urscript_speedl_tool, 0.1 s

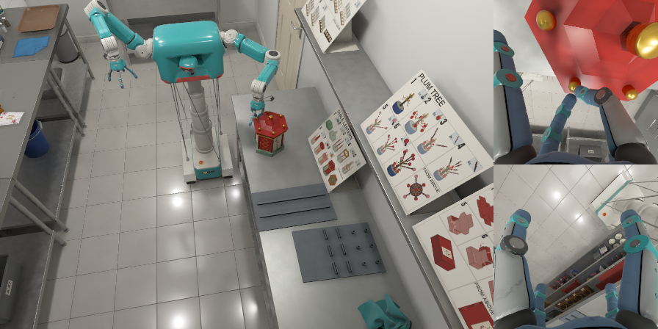R -700 1167 1453, 0 100 0, 98 0 17, 126, tips 0 -73 123, 72 0 123, 0 72 123, -72 0 123. L 64 1354 1346, -1 100 0, 89 0 -46, 1, tips 0 7 123, 92 0 112, 0 -8 124, -95 0 110. Base. Camera 2451, 0 81 59, 100 0 0

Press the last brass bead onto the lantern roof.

speedl(in_tool([0.000, 0.000, 0.000, 0.00, 0.00, 0.00]), a=5) # right
rq_move(0) # right
set_thumb([0.000, 0.000, 0.000]) # right
set_index([0.000, 0.000, 0.000]) # right
set_middle([0.000, 0.000, 0.000]) # right
set_ring([0.000, 0.000, 0.000]) # right
speedl(in_tool([0.000, 0.000, 0.020, 0.00, 0.00, 0.00]), a=5) # left
rq_move(255) # left
set_thumb([0.000, -0.016, -0.029]) # left
set_index([0.000, 0.000, 0.000]) # left
set_middle([0.000, 0.037, -0.047]) # left
set_ring([0.000, 0.000, 0.000]) # left
set_base([0.000, 0.000, 0.00])
